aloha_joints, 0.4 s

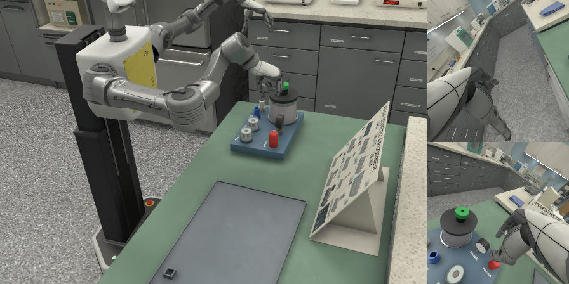R joints 86 41 -68 119 58 -82 87, 611 42 224, 0 12 -99, 98 22 2, 19, tips 15 27 134, 17 76 135, 7 47 80, -11 44 71. L joints -4 80 37 132 73 -100 50, 443 540 274, -1 -1 -100, -93 -36 1, 104, tips 9 10 133, 25 -112 135, 7 -113 135, -11 -113 131. Torso joints 696. Base. Camera 888 -1304 954, -29 77 -56, 95 31 -7
[-0.076, 1.390, 0.653, 2.298, 1.272, -1.747, 0.875, 1.00, 0.009, 0.010, 0.133, 0.025, -0.112, 0.135, 0.007, -0.113, 0.135, -0.011, -0.113, 0.131, 1.503, 0.717, -1.192, 2.078, 1.004, -1.426, 1.517, 0.18, 0.015, 0.027, 0.134, 0.017, 0.076, 0.135, 0.007, 0.047, 0.080, -0.011, 0.044, 0.071, 0.696, 0.000, 0.000, 0.000]

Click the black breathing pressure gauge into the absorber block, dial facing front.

[-0.076, 1.390, 0.652, 2.298, 1.271, -1.746, 0.874, 1.00, 0.009, 0.010, 0.133, 0.025, -0.112, 0.135, 0.007, -0.113, 0.135, -0.011, -0.113, 0.131, 1.504, 0.871, -1.103, 2.282, 1.158, -1.368, 1.290, 0.18, 0.015, 0.026, 0.134, 0.017, 0.076, 0.135, 0.007, 0.047, 0.080, -0.011, 0.044, 0.071, 0.696, 0.000, 0.000, 0.000]
